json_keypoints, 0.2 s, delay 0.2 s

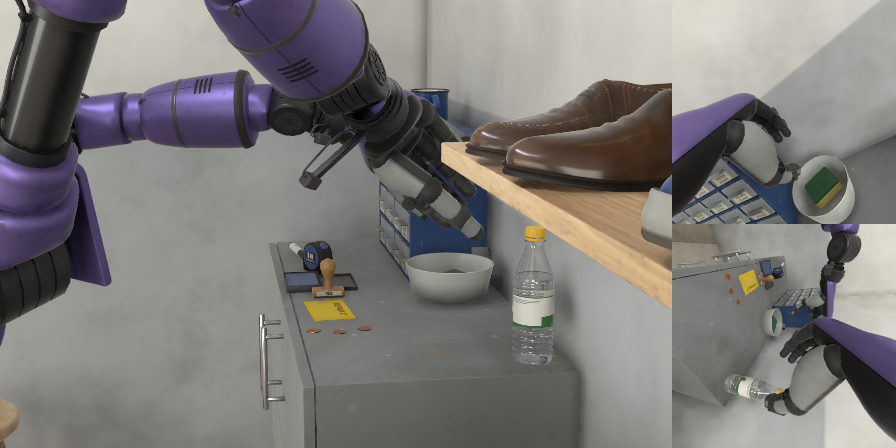R 701 -619 1040, 54 -47 -70, 67 74 1, 100, tips 26 19 217, 37 145 219, 7 145 219, -22 146 213, -49 149 191. L 1021 -388 1010, 42 -32 -85, -67 52 -53, 69, tips 26 -34 217, 42 -129 219, 11 -130 219, -17 -71 115, -37 -68 104. Camera -622 -1435 1350, 77 61 -20, 62 -78 -1
{"right": {"points": [637.0, -562.4, 1124.1, 661.5, -663.9, 1039.9, 741.5, -574.9, 1041.0], "thumb": [26.0, 18.8, 217.5], "index": [37.3, 144.7, 219.3], "middle": [6.9, 144.7, 219.3], "ring": [-21.7, 145.8, 212.9], "little": [-48.6, 149.1, 190.6]}, "left": {"points": [971.3, -349.4, 1112.4, 991.4, -364.9, 986.8, 1051.1, -411.8, 1034.1], "thumb": [26.0, -34.0, 217.5], "index": [41.5, -129.2, 219.1], "middle": [11.2, -130.1, 219.3], "ring": [-17.0, -70.9, 115.0], "little": [-37.4, -68.5, 104.0]}}

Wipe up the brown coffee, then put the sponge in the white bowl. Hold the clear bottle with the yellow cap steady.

{"right": {"points": [629.1, -553.0, 1136.5, 652.1, -654.3, 1051.5, 732.5, -565.2, 1051.7], "thumb": [26.1, 18.5, 217.4], "index": [37.2, 144.9, 219.3], "middle": [7.0, 144.9, 219.4], "ring": [-21.7, 146.1, 212.9], "little": [-48.5, 149.2, 190.6]}, "left": {"points": [968.1, -344.7, 1125.3, 987.1, -360.5, 999.7, 1046.8, -407.7, 1046.4], "thumb": [25.9, -33.3, 217.3], "index": [41.5, -128.9, 219.1], "ring": [-17.1, -70.8, 114.2], "little": [-37.0, -68.5, 103.9]}}
